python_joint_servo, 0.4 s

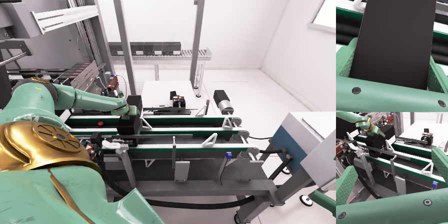R joints 29 39 -22 125 -100 66 -55, 388 -66 1332, 17 97 -19, 98 -16 8, 110. L joints 33 84 -69 84 -157 39 77, 392 677 1046, 46 46 -76, 71 -71 0, 87. Torso joints 545. Camera 80 62 1594, 55 54 -63, 70 -71 0
right.servo_j([0.499, 0.680, -0.378, 2.178, -1.746, 1.144, -0.965])
right.gripper.move(0.110)
left.servo_j([0.576, 1.463, -1.211, 1.463, -2.744, 0.682, 1.340])
left.gripper.move(0.087)
torso.move(0.545)

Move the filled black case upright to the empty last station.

right.servo_j([0.496, 0.681, -0.376, 2.179, -1.744, 1.144, -0.967])
left.servo_j([0.650, 1.597, -1.132, 1.591, -2.587, 0.796, 1.127])
left.gripper.move(0.077)
